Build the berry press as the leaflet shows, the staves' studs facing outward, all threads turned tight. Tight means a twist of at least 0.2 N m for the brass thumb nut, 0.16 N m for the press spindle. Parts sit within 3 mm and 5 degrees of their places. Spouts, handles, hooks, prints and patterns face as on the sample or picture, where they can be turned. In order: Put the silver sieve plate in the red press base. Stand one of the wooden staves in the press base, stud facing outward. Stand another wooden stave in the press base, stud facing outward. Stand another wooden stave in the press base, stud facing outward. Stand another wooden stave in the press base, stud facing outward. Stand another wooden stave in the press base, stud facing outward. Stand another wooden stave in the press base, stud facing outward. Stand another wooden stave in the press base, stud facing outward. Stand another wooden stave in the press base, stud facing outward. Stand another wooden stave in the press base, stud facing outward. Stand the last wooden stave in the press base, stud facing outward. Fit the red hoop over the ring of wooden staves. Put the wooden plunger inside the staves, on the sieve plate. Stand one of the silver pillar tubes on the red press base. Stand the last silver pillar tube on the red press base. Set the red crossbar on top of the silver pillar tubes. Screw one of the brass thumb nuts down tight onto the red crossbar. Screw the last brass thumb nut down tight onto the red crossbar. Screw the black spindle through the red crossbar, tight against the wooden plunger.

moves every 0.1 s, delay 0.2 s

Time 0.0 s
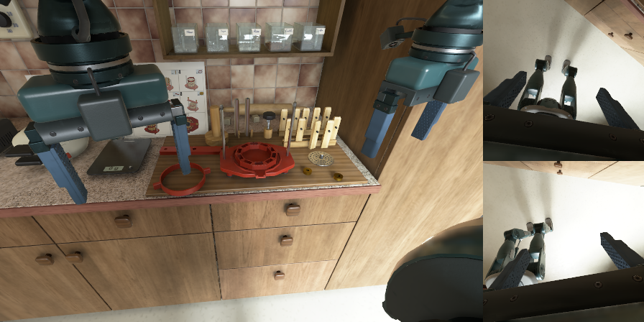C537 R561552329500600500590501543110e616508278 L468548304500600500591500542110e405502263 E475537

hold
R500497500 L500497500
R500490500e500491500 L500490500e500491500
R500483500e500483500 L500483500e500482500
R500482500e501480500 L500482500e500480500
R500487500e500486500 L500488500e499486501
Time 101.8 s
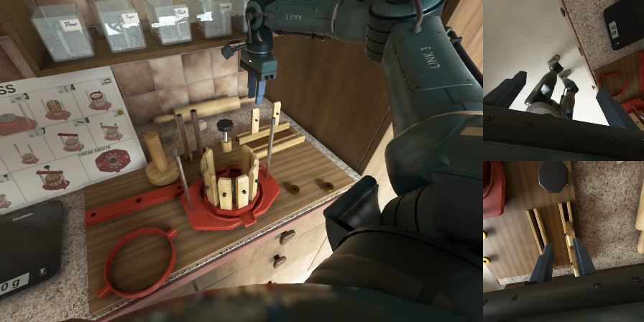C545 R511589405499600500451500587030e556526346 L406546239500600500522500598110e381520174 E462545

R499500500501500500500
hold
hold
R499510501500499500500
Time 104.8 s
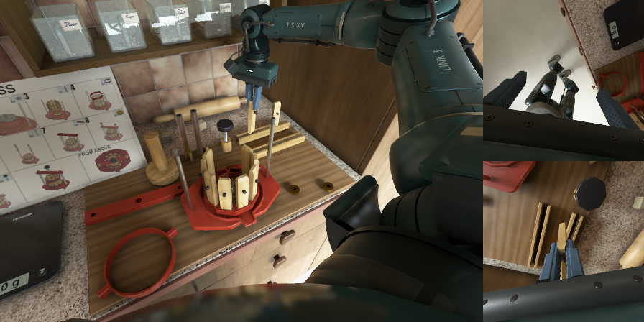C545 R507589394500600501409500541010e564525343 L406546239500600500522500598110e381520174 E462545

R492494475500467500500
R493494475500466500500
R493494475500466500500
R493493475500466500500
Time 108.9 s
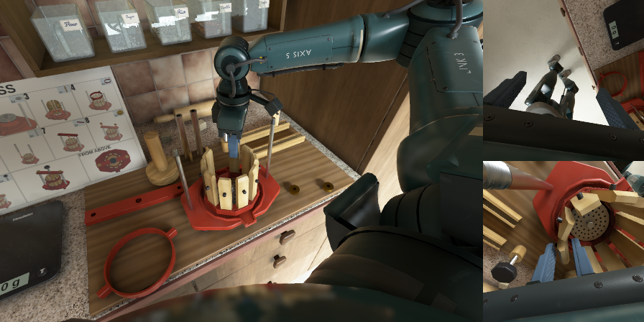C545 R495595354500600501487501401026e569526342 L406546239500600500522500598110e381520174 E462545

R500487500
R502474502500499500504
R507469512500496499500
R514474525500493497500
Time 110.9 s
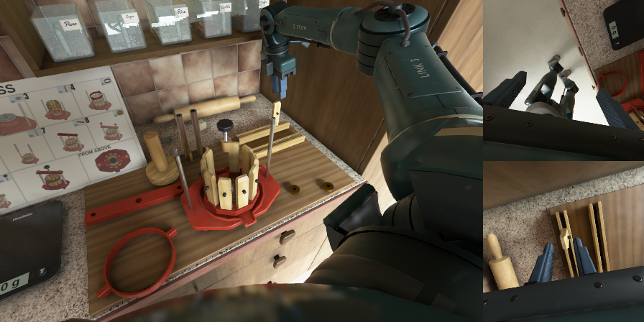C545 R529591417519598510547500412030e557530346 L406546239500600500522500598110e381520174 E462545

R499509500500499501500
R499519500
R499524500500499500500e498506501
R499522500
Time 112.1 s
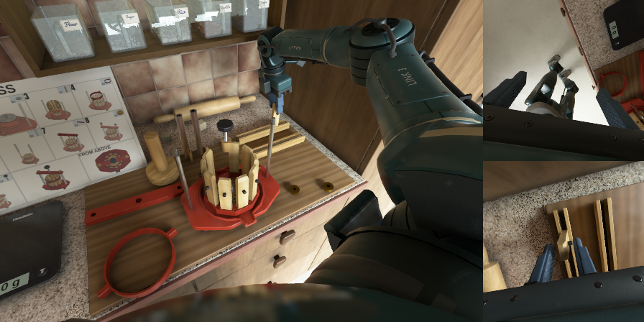C545 R528604417518598511549500413025e556535347 L406546239500600500522500598110e381520174 E462545

hold
hold
hold
hold
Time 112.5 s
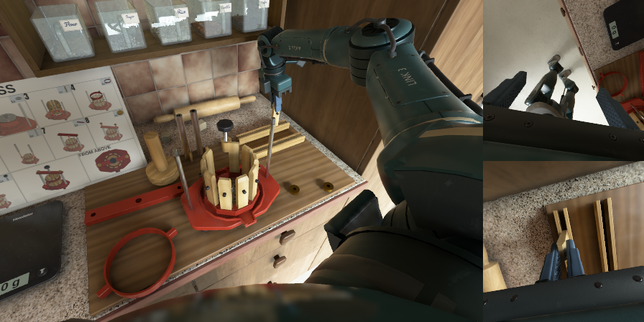C545 R528604417518598510549500413010e556535347 L406546239500600500522500598110e381520174 E462545

hold
R499487499500502500500
R498473496500505500500
R494465488500515500500
R489465480500525501500
R486471475499532501500
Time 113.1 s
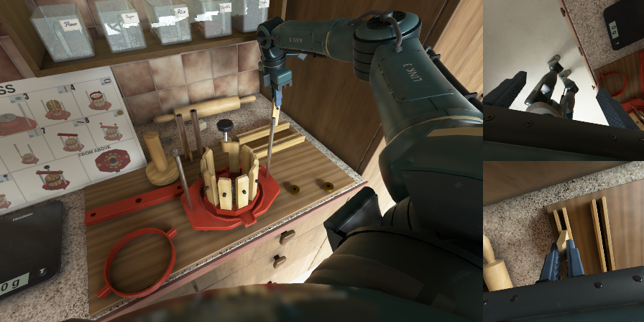C545 R527595415519598509540501408010e557531346 L406546239500600500522500598110e381520174 E462545

R485479474499534500500
R484484474499535500500
R484484474499535500500
R484484474499536501500e500490498
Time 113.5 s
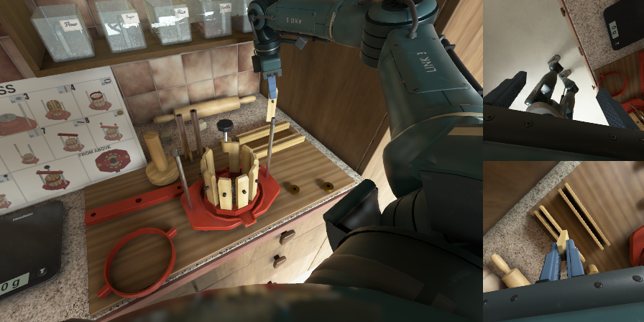C545 R521585404521598500493501400010e557526346 L406546239500600500522500598110e381520174 E462545

R484484473499536501500e502489497
R484484474499535501500
R484484474499535500500
R483484475499536500500
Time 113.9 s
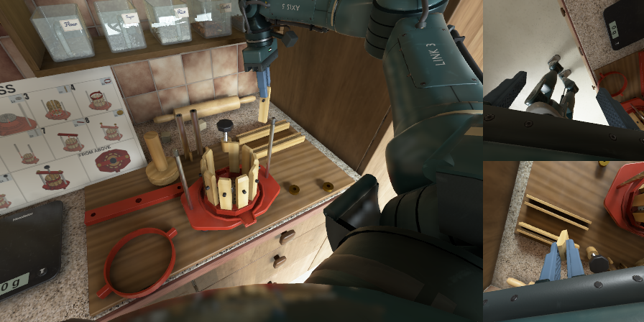C545 R515578393517598490445501417010e558522345 L406546239500600500522500598110e381520174 E462545

R483483474499536500500
R483483474499535501500
R483483475499535501500
R483484475498536501500e508491495
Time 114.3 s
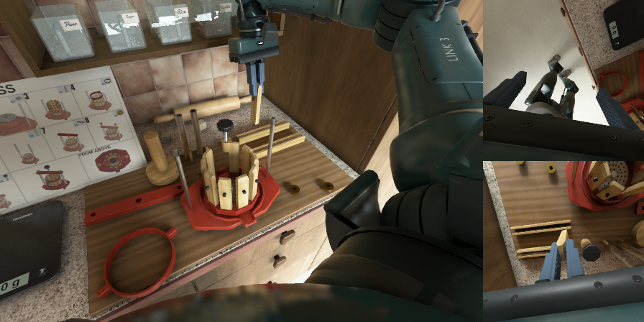C545 R508571382509598483411500454010e561520343 L406546239500600500522500598110e381520174 E462545

R483484476498535500500
R483484476499535500500
R482484476499535500500
R482485476499536501500
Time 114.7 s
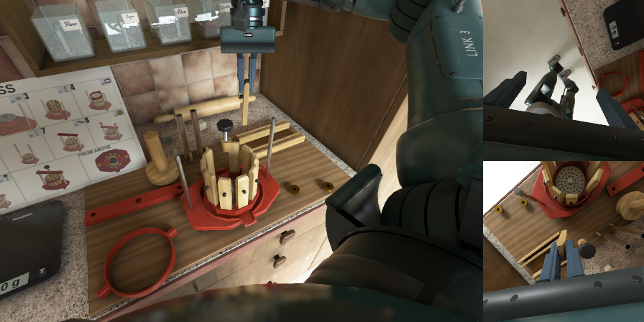C545 R500564372499598480400499503010e564516341 L406546239500600500522500598110e381520174 E462545

R483486476499536501500
R483489476499536500500
R484492477498535500500e506490494
R484496478498534501500
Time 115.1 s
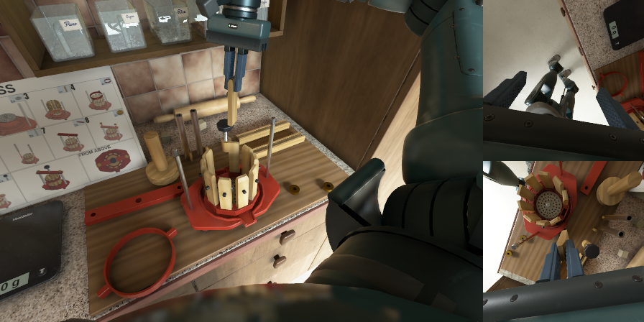C545 R493559362488598484415498552010e568514339 L406546239500600500522500598110e381520174 E462545

R485499479499532501500
R488505484499526500500
R491508489499518500500
R496506495499509500500
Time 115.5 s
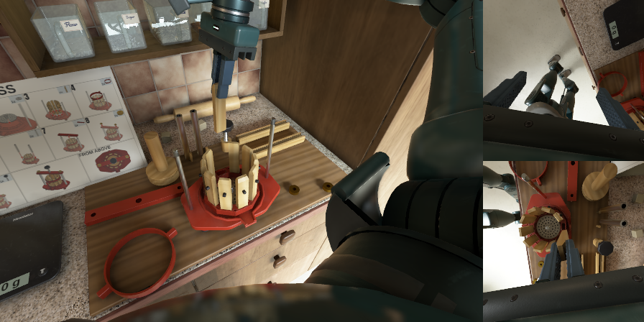C545 R487559354481598490446498584010e570511337 L406546239500600500522500598110e381520174 E462545

hold
R500500500
hold
R500502500
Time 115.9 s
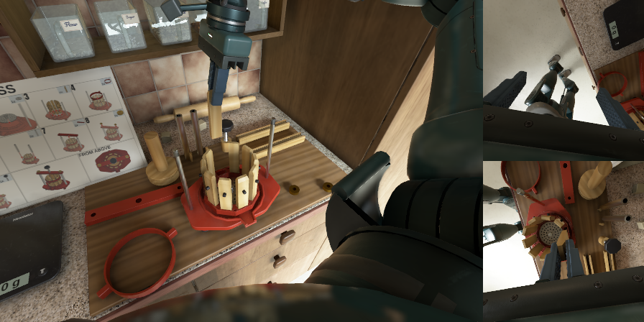C545 R486560352480598491453499588010e570511337 L406546239500600500522500598110e381520174 E462545

R500511500
R501523500
R501532500500500499500
R500535501
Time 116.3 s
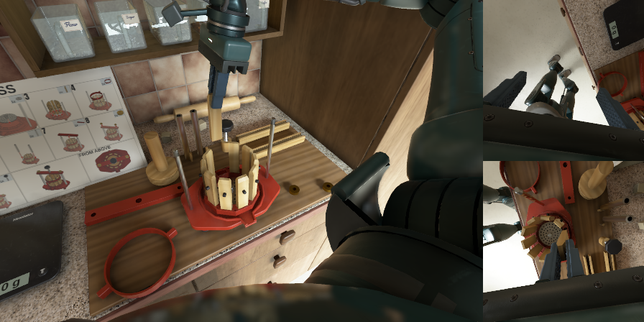C545 R486565352481598491453499588010e570513337 L406546239500600500522500598110e381520174 E462545

R500536500e499507503
R500535500500500499500e497508504
R500530500e497512505
R501526500e499515505
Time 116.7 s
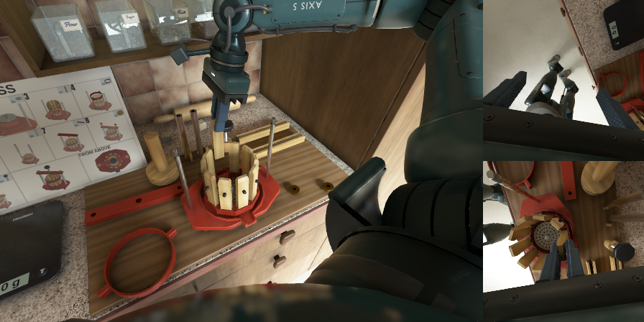C545 R486580352482598491453499588010e569516339 L406546239500600500522500598110e381520174 E462545

R501520501e500513504
R500516500e498508503
R500513500
R500511500
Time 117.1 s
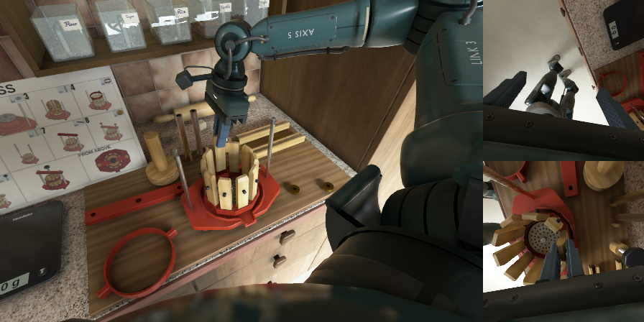C545 R486589352482598491452500588010e569521341 L406546239500600500522500598110e381520174 E462545

R500511500
R499512500
R499508500
R499503500500500500500
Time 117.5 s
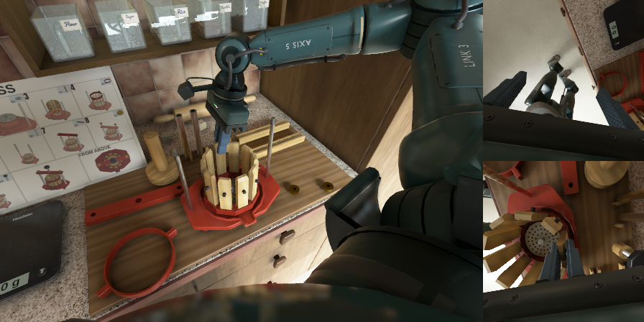C545 R486594352482598491452499588010e568523342 L406546239500600500522500598110e381520174 E462545

hold
hold
R500501500500500501516
hold
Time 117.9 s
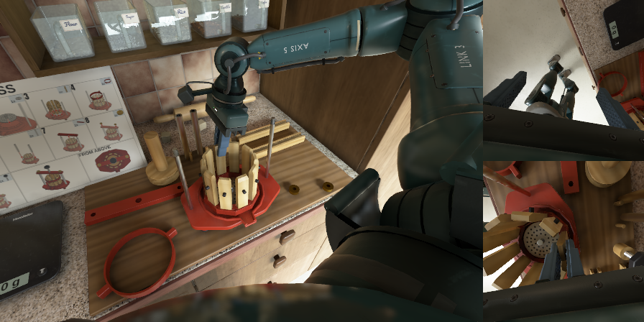C545 R486594352483598491452500588010e568523342 L406546239500600500522500598110e381520174 E462545

hold
hold
hold
hold
